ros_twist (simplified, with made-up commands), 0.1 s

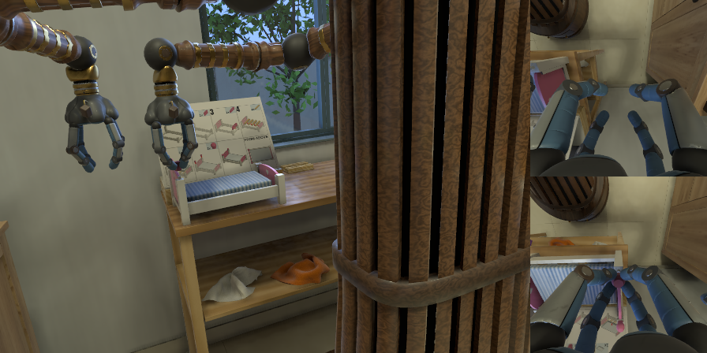R 428 373 943, 0 0 -100, 73 68 0, 18, tips 0 -18 178, 18 0 178, 1 19 179, -20 0 178. L 490 563 963, 0 0 -100, -69 73 0, 61, tips 0 40 178, 40 0 179, 0 -41 179, -40 0 178. Base. Camera -561 496 1144, 90 -34 -26, -38 -92 -8

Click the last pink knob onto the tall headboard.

right_twist: {linear: {x: -0.001, y: -0.001, z: -0.037}, angular: {x: 0.00, y: 0.00, z: 0.00}}
right_gripper: {position: 0.003}
right_thumb: {thumb_x: 0.000, thumb_y: 0.000, thumb_z: 0.000}
right_index: {index_x: 0.000, index_y: 0.000, index_z: 0.000}
right_middle: {middle_x: 0.000, middle_y: 0.000, middle_z: 0.000}
right_ring: {ring_x: 0.000, ring_y: 0.000, ring_z: 0.000}
left_twist: {linear: {x: 0.000, y: 0.000, z: 0.000}, angular: {x: 0.00, y: 0.00, z: 0.00}}
left_gripper: {position: 0.060}
left_thumb: {thumb_x: 0.000, thumb_y: 0.000, thumb_z: 0.000}
left_index: {index_x: 0.000, index_y: 0.000, index_z: 0.000}
left_middle: {middle_x: 0.000, middle_y: 0.000, middle_z: 0.000}
left_ring: {ring_x: 0.000, ring_y: 0.000, ring_z: 0.000}
cmd_vel: {linear: {x: 0.000, y: 0.000}, angular: {z: 0.00}}
